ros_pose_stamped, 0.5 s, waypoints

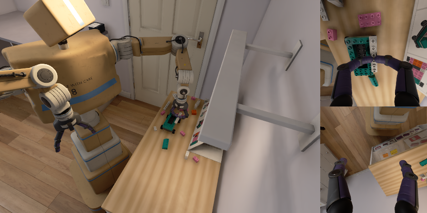R 283 -122 1043, 0 0 -100, 0 100 0, 126, tips 0 -74 146, 0 74 147. L 338 440 852, 1 1 -100, 90 43 1, 2, tips 0 10 130, 0 -8 130. Base. Camera 811 -146 1660, -53 48 -70, 63 77 5
right_pose: {position: {x: 0.2828, y: -0.1219, z: 1.0430}, orientation: {x: 0.000, y: -1.000, z: 0.001, w: 0.001}}
right_gripper: {position: 0.1261}
right_thumb: {thumb_x: 0.0000, thumb_y: -0.0744, thumb_z: 0.1461}
right_index: {index_x: 0.0000, index_y: 0.0736, index_z: 0.1467}
left_pose: {position: {x: 0.3378, y: 0.4397, z: 0.8524}, orientation: {x: 0.533, y: 0.846, z: 0.007, w: 0.001}}
left_gripper: {position: 0.0016}
left_thumb: {thumb_x: 0.0000, thumb_y: 0.0098, thumb_z: 0.1295}
left_index: {index_x: 0.0000, index_y: -0.0084, index_z: 0.1301}
base: {forward: 0.0000, left: 0.0000, turn_left: 0.000}

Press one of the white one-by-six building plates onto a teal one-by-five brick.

right_pose: {position: {x: 0.2833, y: -0.1211, z: 1.0428}, orientation: {x: 0.000, y: -1.000, z: 0.001, w: 0.001}}
left_pose: {position: {x: 0.3287, y: 0.4287, z: 0.8498}, orientation: {x: 0.533, y: 0.846, z: 0.002, w: 0.000}}
left_gripper: {position: 0.0000}
left_thumb: {thumb_x: 0.0000, thumb_y: 0.0079, thumb_z: 0.1294}
left_index: {index_x: 0.0000, index_y: -0.0064, index_z: 0.1291}
base: {forward: -0.0001, left: 0.0000, turn_left: -0.001}
